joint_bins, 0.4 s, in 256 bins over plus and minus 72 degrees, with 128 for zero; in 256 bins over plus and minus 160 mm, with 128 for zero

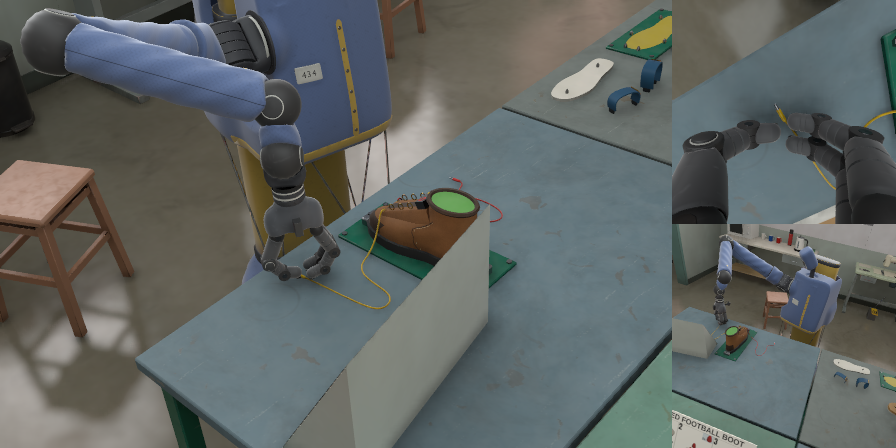R joints 137 49 -135 114 -70 21 71, 702 -368 817, 5 2 -100, 24 97 3, 6, tips 0 -15 159, 15 13 160, -15 13 160. Torso joints 404. Base. Camera 1942 -880 1911, -73 35 -59, 49 87 -9

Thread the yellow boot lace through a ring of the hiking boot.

128 128 128 128 128 127 128 10 128 128 128 128 128 128 128 128 128 128 128 128 128
